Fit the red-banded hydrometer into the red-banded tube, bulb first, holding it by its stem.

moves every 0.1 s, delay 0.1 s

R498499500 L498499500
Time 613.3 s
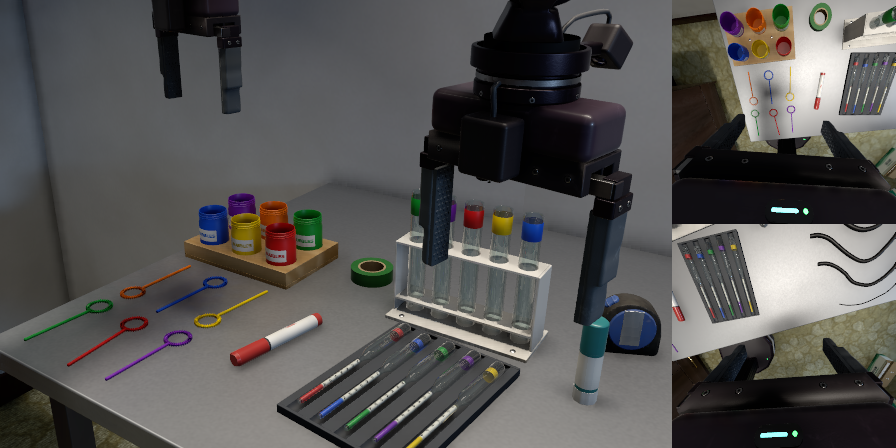C522 R530552353500600500570500429110e490460293 L461541452500600500570500429110e386460452

R498497500 L498498500
R499493500e501494503 L498494500e503495499
R499487500e502487503 L498488500e503489500
R498482500e502482504 L498482500e503483500
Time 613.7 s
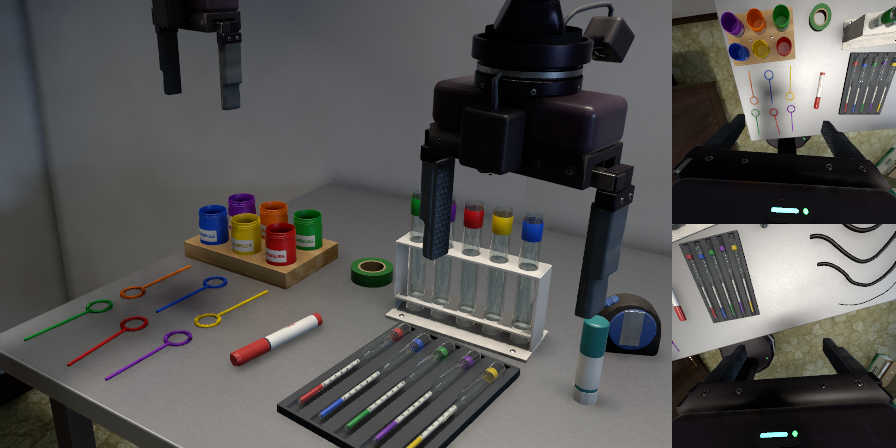C522 R530549354500600500570500429110e490457293 L461539452500600500570500429110e386457452

R498477499e501479503 L498478500e503480499
R498473499e500477503 L498473500e503478498
R498474500e500477504 L499474499e503479498
R498476500e500478504 L499476499e503480498
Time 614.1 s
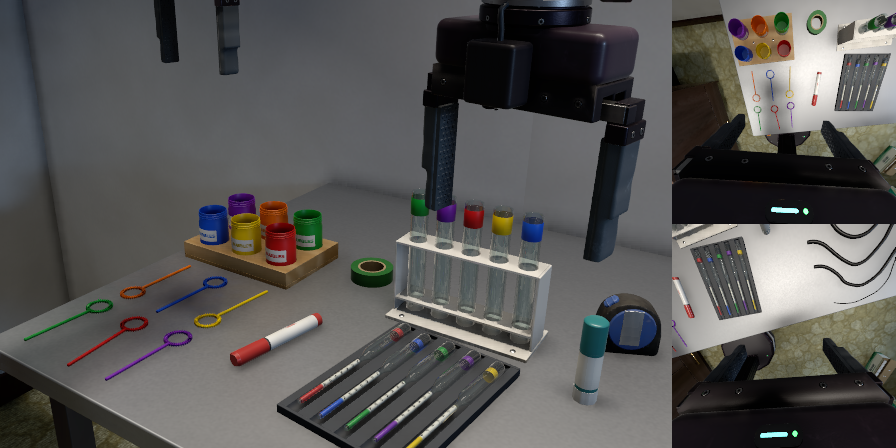C522 R530540353500600500570500429110e489450293 L461529452500600500570500429110e386449452

R499479500e501480504 L498480500e503481499
R499480500e502480504 L498480500e503481499
R498479500e502479504 L498480500e503481499
R498478500e501479503 L498479500e503480499
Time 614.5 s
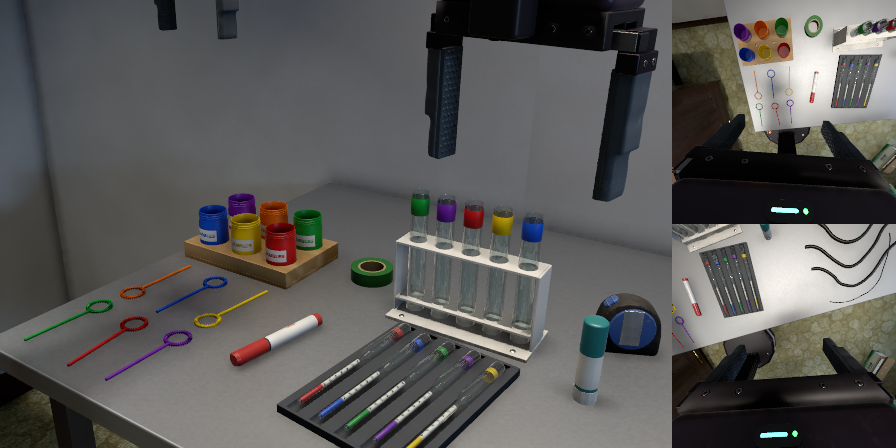C522 R530531354500600500570500429110e489440293 L461520452500600500570500429110e386440451

R498478499e501479504 L498479500e503481499
R498480499e502480504 L498480500e503482500
R498480500e502480504 L498480500e503481500
R498478500e502479504 L498479500e503480499
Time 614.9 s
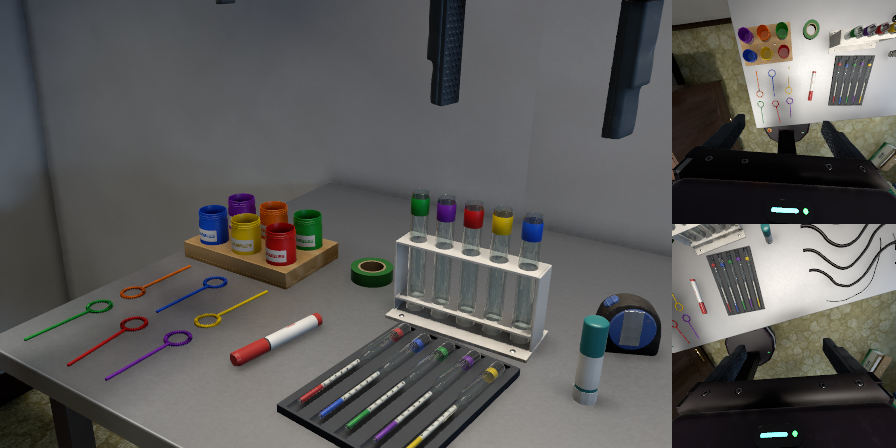C522 R530520353500600500570500429110e489429293 L461510452500600500570500429110e386429452

R499478500e501479504 L498479500e503480499
R498479500e501479504 L498479499e503481499
R498480500e502480504 L498480499e503481499
R498481500e502480504 L498482500e503482500
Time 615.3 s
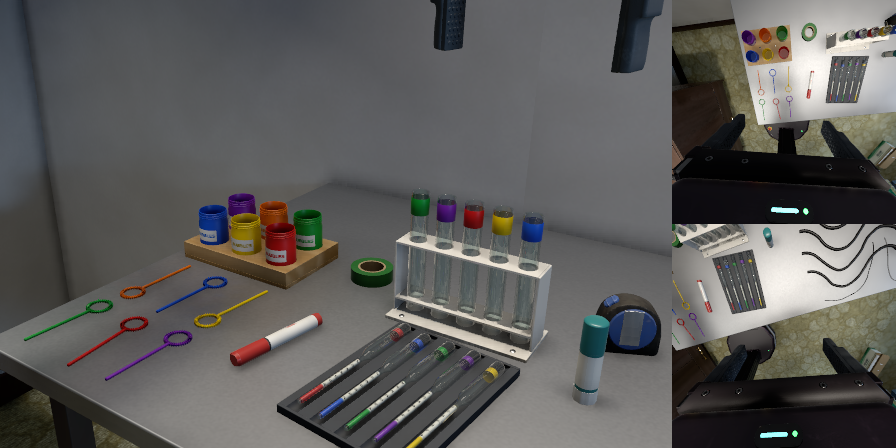C522 R530511354500600500570500429110e489420293 L461500452500600500570500429110e386420452

R498485499e503482504 L498486500e503484501
R498490499e503488504 L498491500e503490500
R498496500
hold
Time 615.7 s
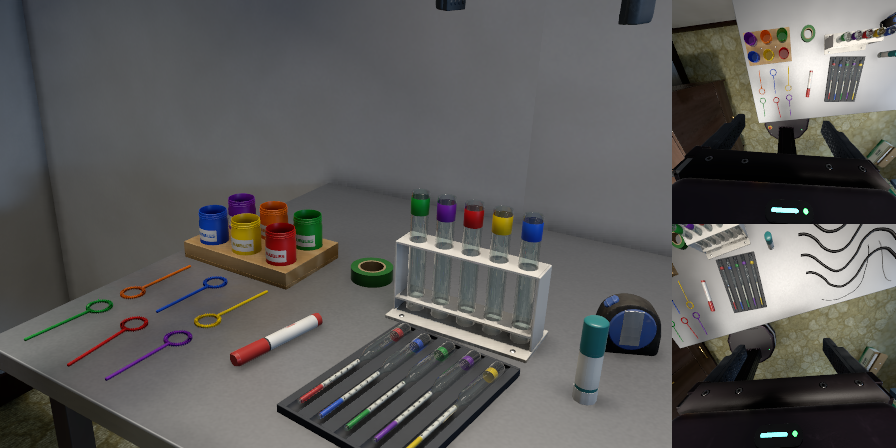C522 R530507353500600500570500429110e490415293 L461497452500600500570500429110e386415452

hold
L498498500
hold
hold
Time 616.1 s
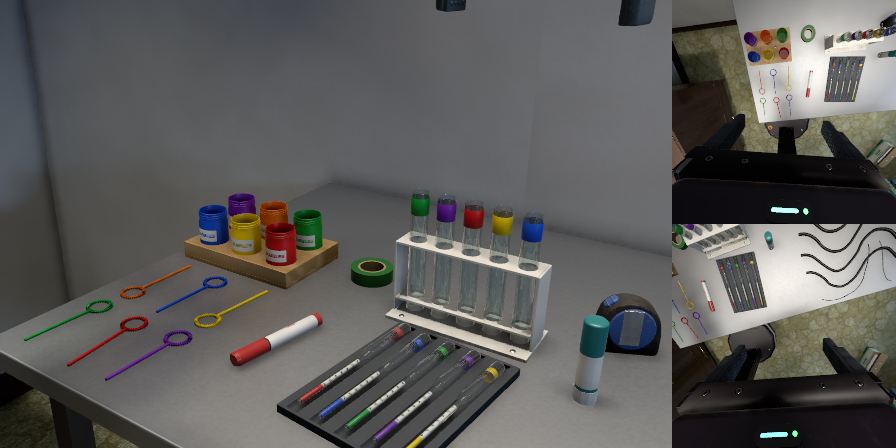C522 R530507353500600500570500429110e490415293 L461496452500600500570500429110e386415452

R499498498
R502499495501499499500
R504500490502498499500
R505502485502498500500
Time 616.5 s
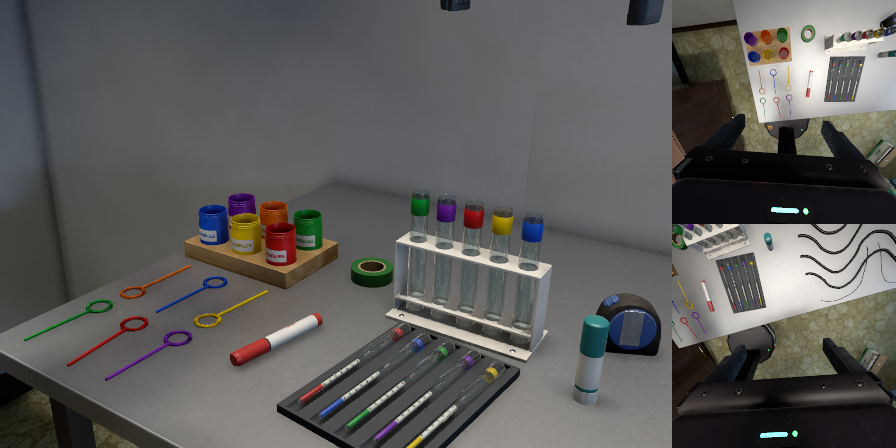C522 R531507352500600501571501430110e490415292 L461496452500600500570500429110e386415452

R507503481502497500500
R508505478503495499500
R507508477504494499500
R505512476504493500500
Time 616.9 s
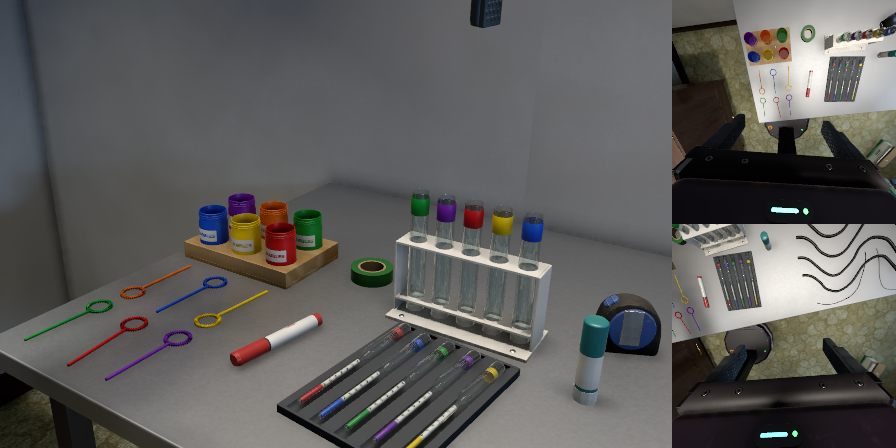C522 R536510342500600506576504435110e488421282 L461496452500600500570500429110e386415452

R504517475504491500500
R501522477505489500500e499525480
R497527481506487501500e500531480
R492532486506484501500e500534482
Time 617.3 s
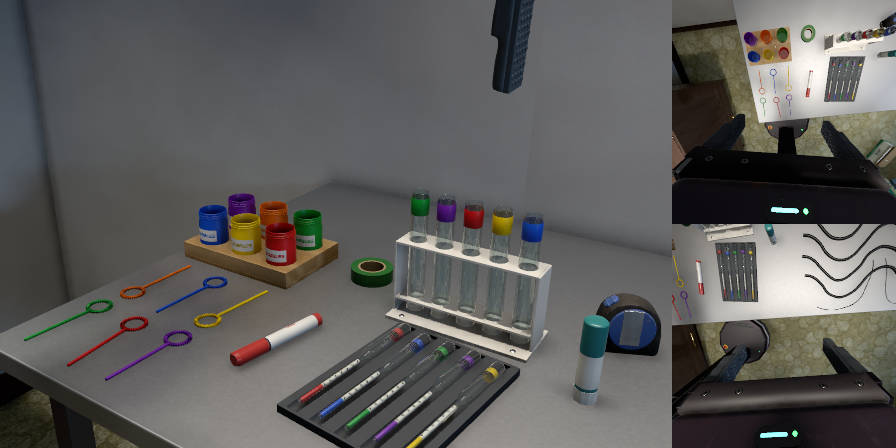C522 R537519334498599513584509447110e486428274 L461496452500600500570500429110e386415452

R487537494507482501500e502537487
R482540503508479501500e503541490
R478542512508475501500e506545495
R474542523508472500500e510548502
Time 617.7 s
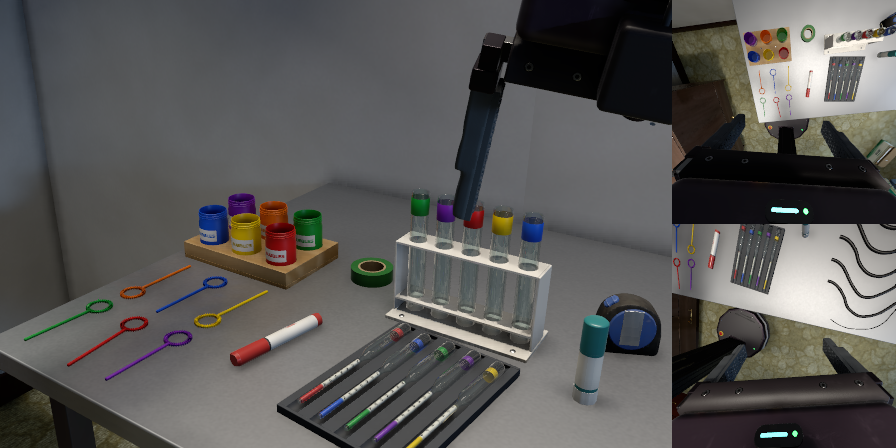C522 R532536332490597523596515476110e486444267 L461496451500600500570500429110e386415452

R470541532509469500500e511549508
R467537539509467499500e511546515
R466533546510464497500e514541523
R464529549510461495500e516537530
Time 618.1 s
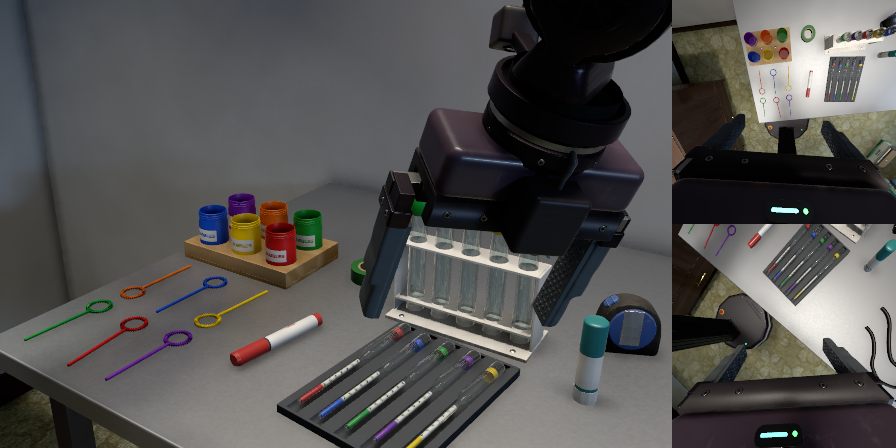C522 R519554348478593528595515526110e491463271 L461496452500600500570500429110e386415452

R464523551509460493500e516532535
R464518550509459492500e517525540
R467513547508458491500e517517543
R470509543507458490500e516510545
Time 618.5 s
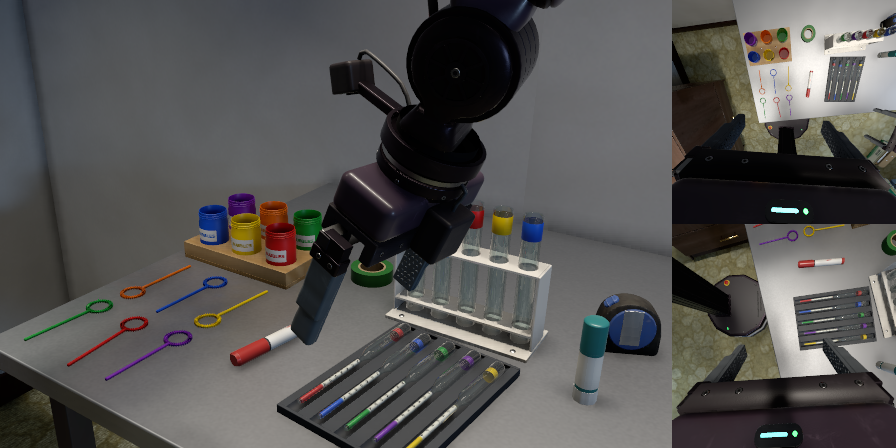C522 R502565372469592523555497584110e499478290 L461496452500600500570500429110e386415452

R473506538506458489500e514505545
R478504533505459489500e512500545
R483502528504461488500e510495543
R489499524503464488500e508490540
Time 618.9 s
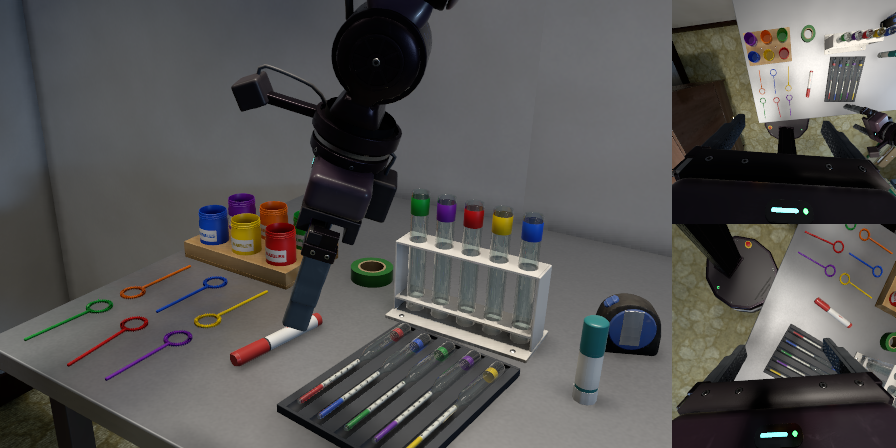C522 R493567388474596512493485599110e504478309 L461496452500600500570500429110e386414452

R493498520502466488500e506488538
R497498516501469488500e504488535
R500497512500473489500e503486531
R503496510499477490500e501487527
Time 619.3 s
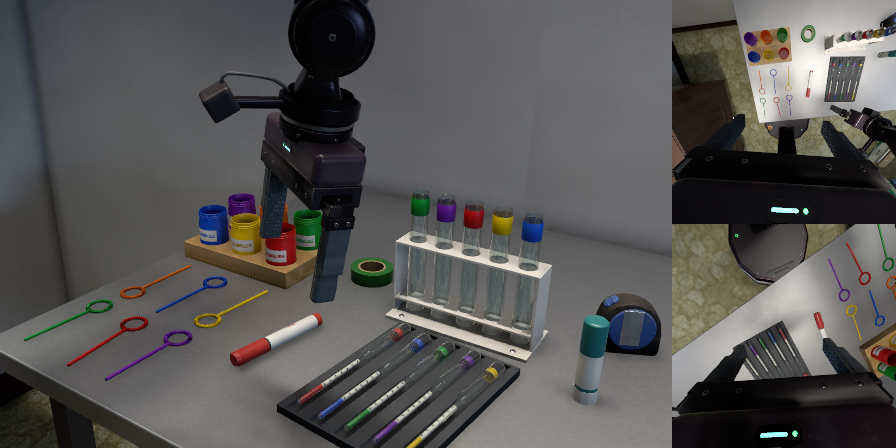C522 R491567395486599505450488586110e506474320 L461497452500600500570500429110e386414452

R504495508499480491500e500488523
R504496506498484493500e499491520
R503497504499488494500e499493515
R502497502499492496500
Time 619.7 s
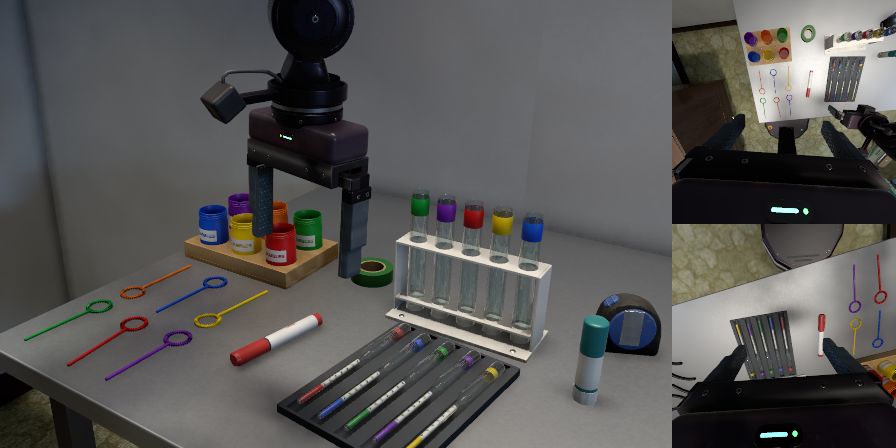C522 R494565398498600500426498567110e506468331 L461496452500600500570500429110e386414452

hold
hold
hold
R499499500
R499503500500500499460
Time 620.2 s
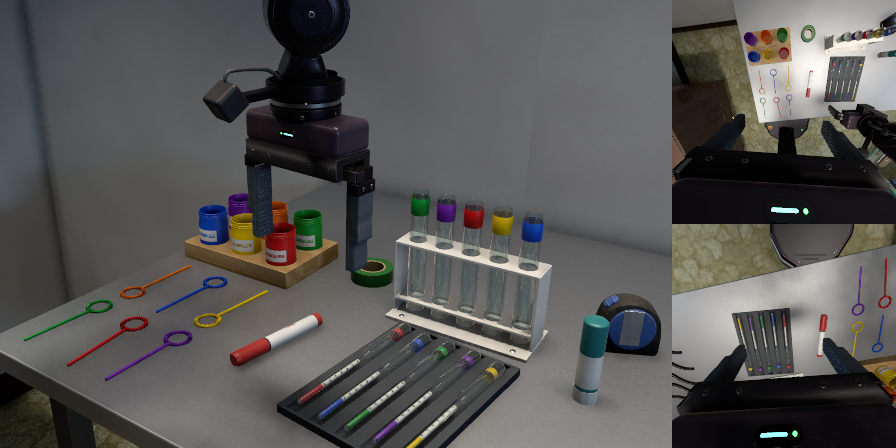C522 R494565398499600500424500565110e506467332 L461496452500600500570500429110e386414452

R498513500500500499460
R498525500500500500460
R498538500
R499544500
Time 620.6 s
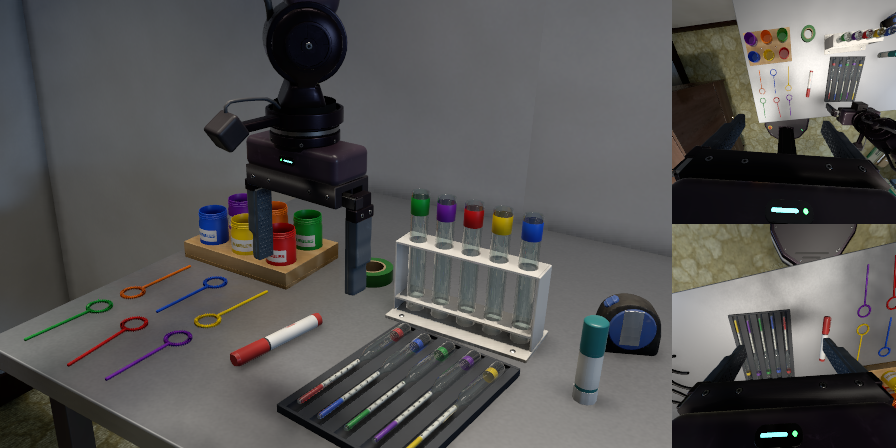C522 R494573399500600500424500565110e506470333 L461496452500600500570500429110e386414452

R499541499501500499460
R499532499501499499460
R498521499501499499460
R498511499500500500460
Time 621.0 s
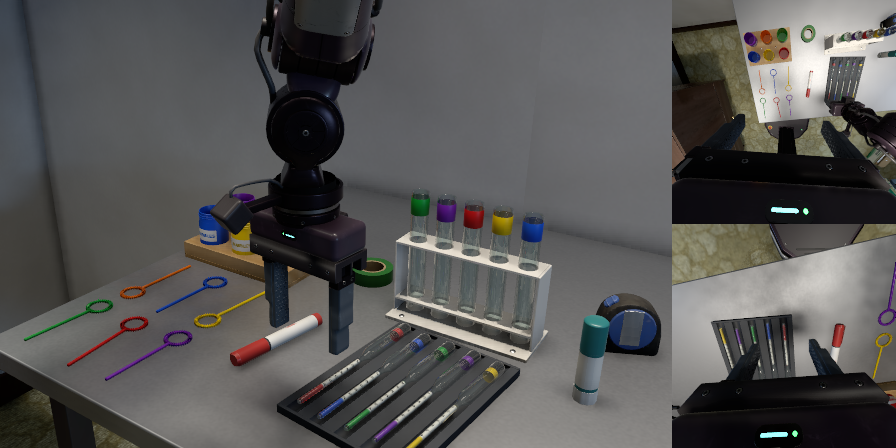C522 R494591398500600500423500564065e502480337 L461496452500600500570500429110e386414452

R499504500500501500460
R499501500500500500470
hold
hold
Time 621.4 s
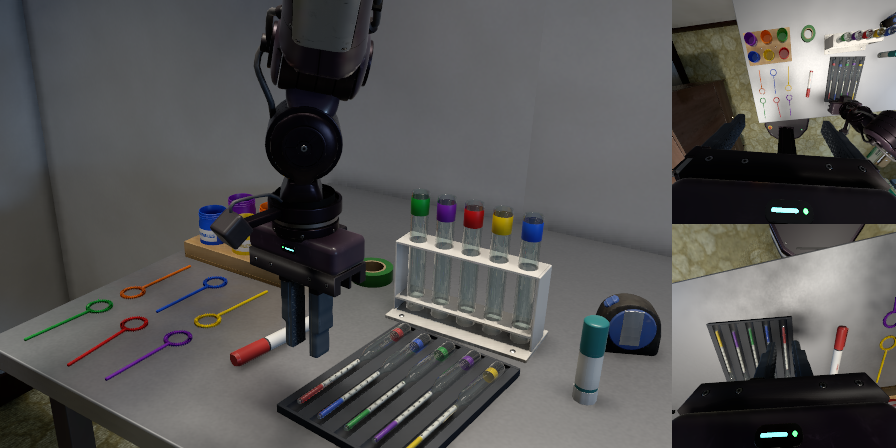C522 R494592399500600500423500564020e502481338 L461496452500600500570500429110e386414452

hold
R499499499
hold
R498499499
R498498499
hold
R499499499
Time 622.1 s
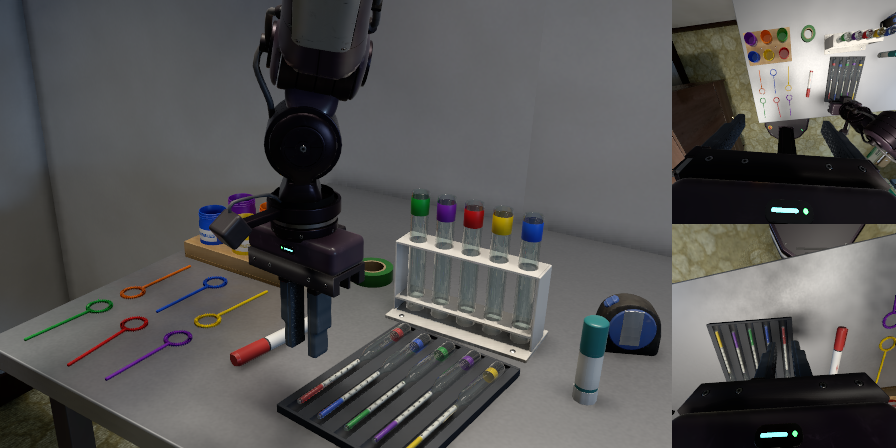C522 R494592398500600500423500564020e502481338 L461496452500600500570500429110e386414452

hold
R499500499
R499508499
R500520500
R500525500
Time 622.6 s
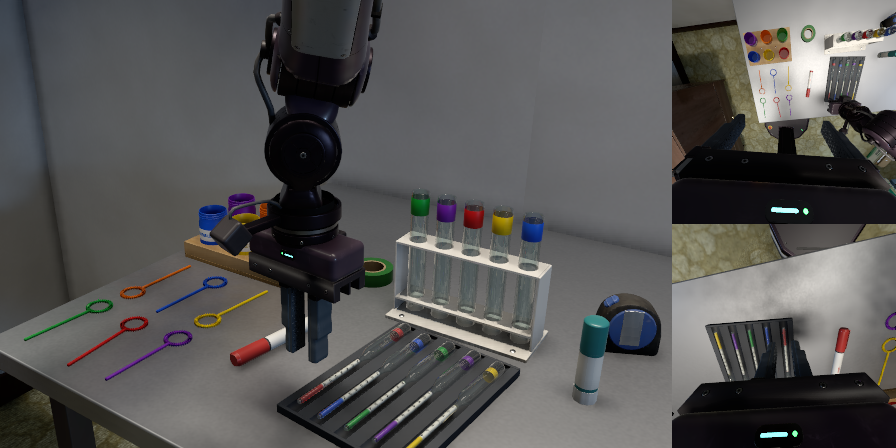C522 R494597398500600500423500564020e501483339 L461496452500600500570500429110e386414452

R499524500
R499520500
R499514499501501499500
R499507499
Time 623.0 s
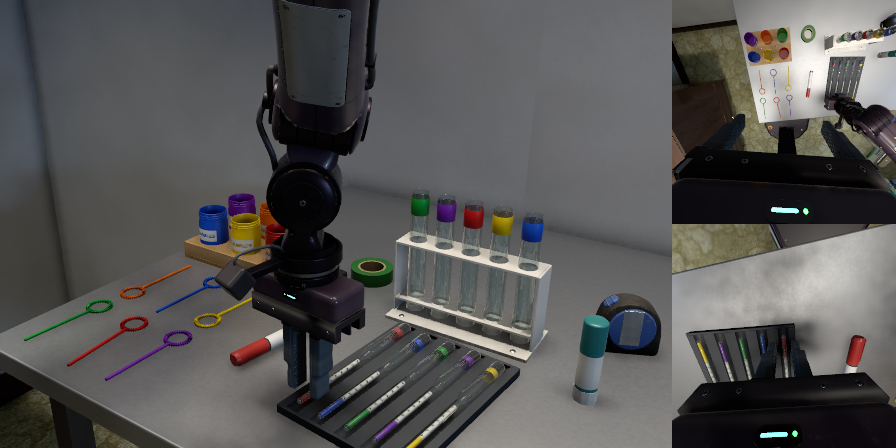C522 R494605398500600500423500564020e498487341 L461496452500600500570500429110e386414452

R499504499
hold
hold
R499499500500500500493
hold
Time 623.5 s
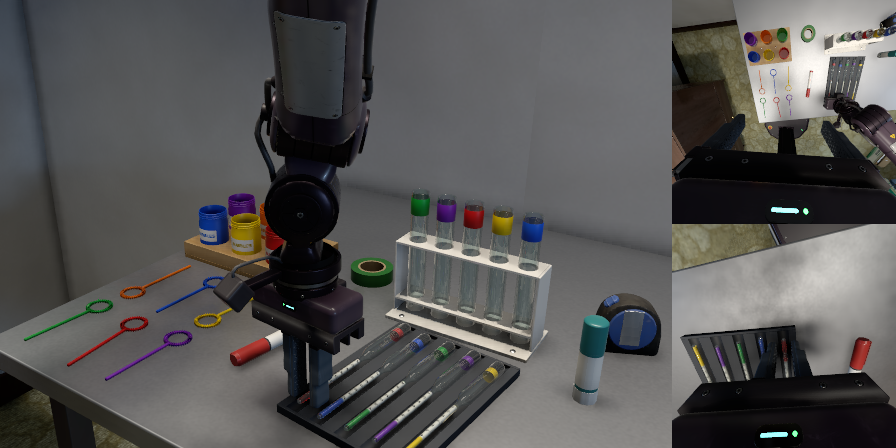C522 R494607398501600500424500565020e497489341 L461496452500600500570500429110e386414452

hold
hold
R499499499500500500495
hold
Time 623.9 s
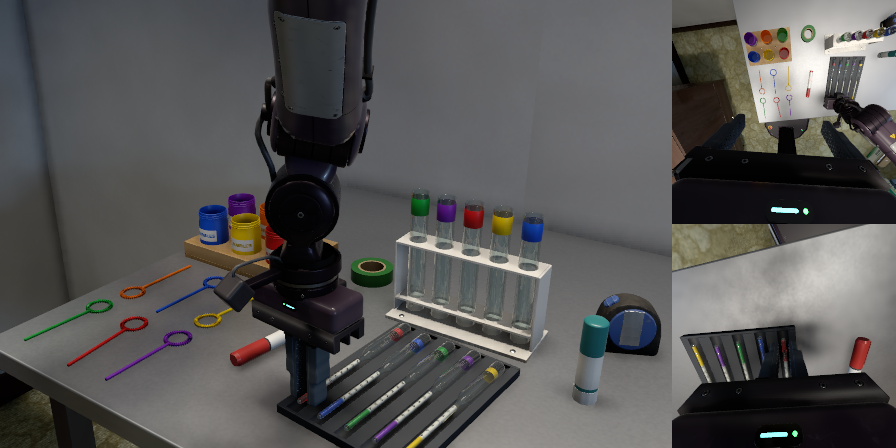C522 R494607398500600500424500565006e497489341 L461496452500600500570500429110e386414452

R499499500500500500497
hold
hold
R499496499
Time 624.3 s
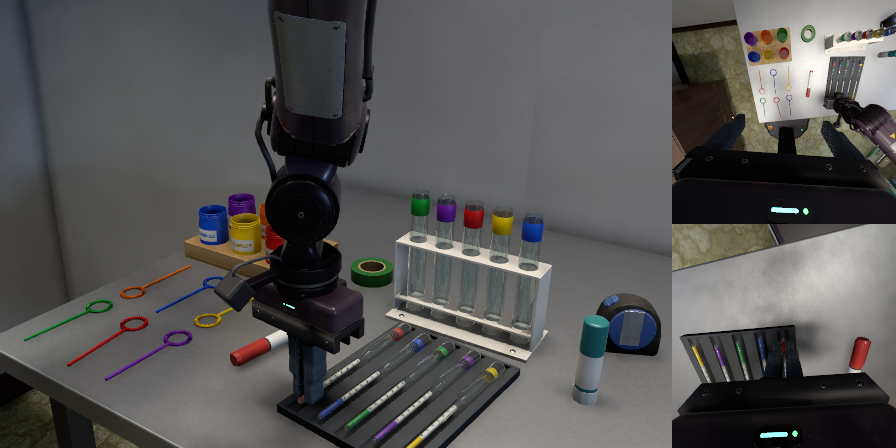C522 R494607398500600500424500565005e497489341 L461496452500600500570500429110e386414452

R499492499
R499485499500500500504e504490501
R499480500
R499478500
